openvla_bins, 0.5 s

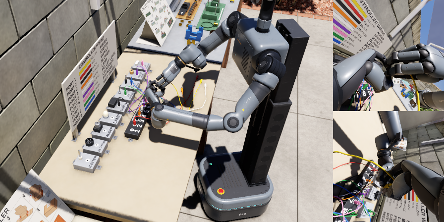R -27 -140 1843, -57 38 73, -45 60 -66, 25, tips 17 26 123, 25 68 124, 6 67 124, -13 40 67. L -39 -139 1865, 44 -62 65, 87 47 -14, 0, tips 18 -33 107, 25 -55 109, 6 -45 64, -14 -43 56. Base. Camera 1361, 3 -75 -66

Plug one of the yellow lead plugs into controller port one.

128 128 128 128 128 128 37 128 133 128 128 122 128 128 122 128 128 128 128 128 128 128 128 128 128 0 128 128 128 128 128 128 128 128 128 128 128 128 128 128 128
